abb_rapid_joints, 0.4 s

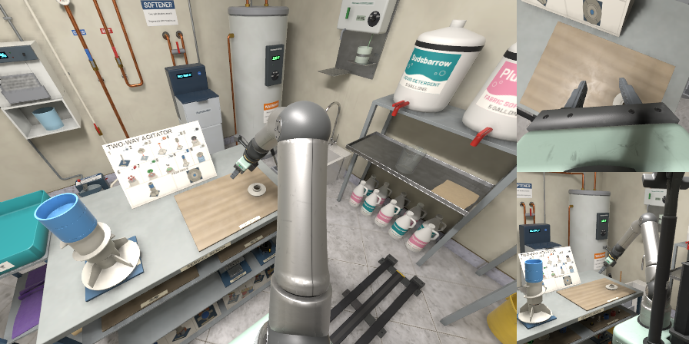R joints 37 36 14 96 36 34 97, 633 -187 158, 48 26 -83, 47 -88 0, 60. Torso joints 535. Base. Camera 4 104 736, 64 -41 -65, -54 -84 0
MoveAbsJ [37.0,35.7,13.8,96.5,35.9,34.0,97.2], vmax, fine, tool0;
g_MoveTo 59.9;
Set_torso [534.8];
Set_base [0.0,0.0,0.0];

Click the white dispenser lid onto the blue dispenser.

MoveAbsJ [43.1,43.7,14.0,93.3,35.3,31.7,91.8], vmax, fine, tool0;
